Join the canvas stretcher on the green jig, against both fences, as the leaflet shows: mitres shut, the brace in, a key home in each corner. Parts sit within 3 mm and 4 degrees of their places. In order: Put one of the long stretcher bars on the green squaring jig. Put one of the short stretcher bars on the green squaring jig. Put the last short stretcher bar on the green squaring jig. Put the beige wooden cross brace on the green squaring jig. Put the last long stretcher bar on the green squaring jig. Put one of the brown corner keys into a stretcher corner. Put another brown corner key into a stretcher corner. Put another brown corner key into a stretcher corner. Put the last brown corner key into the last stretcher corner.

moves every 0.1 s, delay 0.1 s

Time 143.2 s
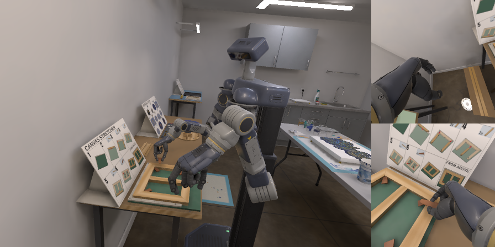C517 R476639502506590457401500487006t515532624i516560625m507544564r490542558l478541552e552620582 L510586370499600500595501532058t515490625i523417625m507417625r490460566l478461559e574598395

R524499441499481500500e466491491
R523499441499482500500e463489486
R523500443500482500500e463487481
R522500445500482501500e465486476
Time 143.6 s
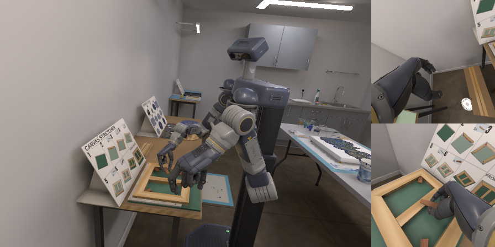C517 R488640476518590461409501459006t515532624i516560625m507544564r490542558l478541552e537616577 L510586370499600500595501532058t515490625i523417625m507417625r490460566l478461559e574598395

R521501448499484501500e469486474
R519504453499486500500
R514510464499489500500
R509517478499493500500
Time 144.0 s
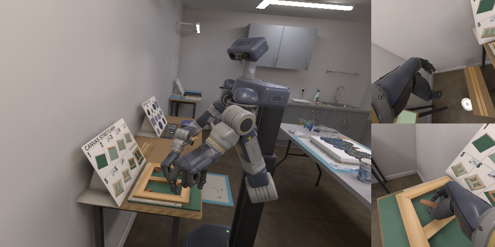C517 R497641455527590466421501439006t515532624i516560625m507544564r490542558l478541552e524610566 L510586370499600500595501532058t515490625i523417625m507417625r490460566l478461559e574598395

R505520490499496500500
R502518498
R501512501
R501506501
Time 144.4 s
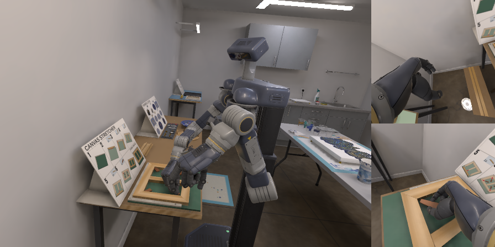C517 R499649450529590467425501434006t515532624i516560625m507544564r490542558l478541552e523610561 L510586370499600500595501532058t515490625i523417625m507417625r490460566l478461559e574598395

hold
R500500501
R500500501
hold
hold
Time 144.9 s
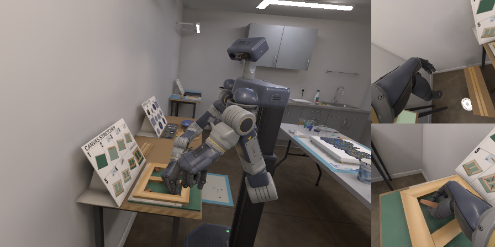C517 R499650450529590467424500434006t515532624i516560625m507544564r490542558l478541552e524610561 L510586370499600500595501532058t515490625i523417625m507417625r490460566l478461559e574598395

hold
R502499500
R503498498500501500500
R504498497
R504499497
R504500497
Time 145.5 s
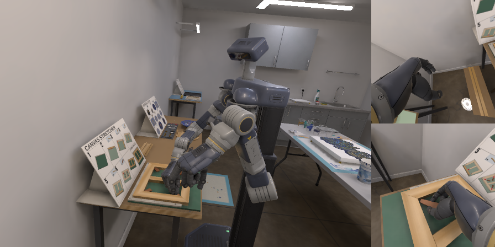C517 R500650449529590467424500435006t515532624i516560625m507544564r490542558l478541552e524610560 L510586370499600500595501532058t515490625i523417625m507417625r490460566l478461559e574598395

R503501498
R504501498
R504500497
hold
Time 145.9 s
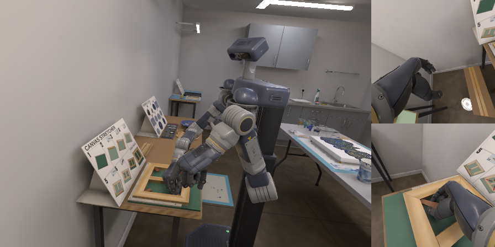C517 R501650448529590467424500435006t515532624i516560625m507544564r490542558l478541552e524610559 L510586370499600500595501532058t515490625i523417625m507417625r490460566l478461559e574598395

R502499499
hold
hold
hold
